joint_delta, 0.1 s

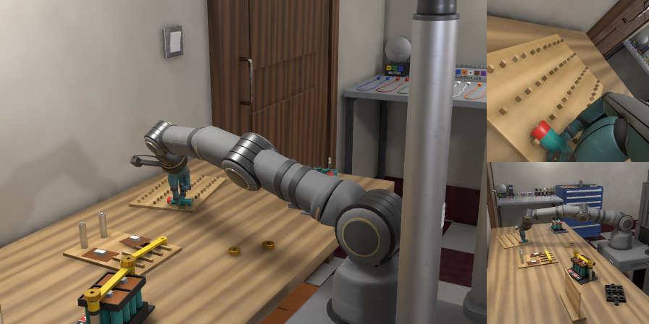R joints 2 70 -37 35 2 62 64, 646 -230 23, 0 0 -100, 24 -97 0, 6, tips 13 25 105, 13 51 106, 6 36 60. Torso joints 460. Base. Camera -256 895 573, 51 -81 -30, -85 -53 -3

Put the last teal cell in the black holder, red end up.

R461423489612490470491494t501511497i502488496m500500497
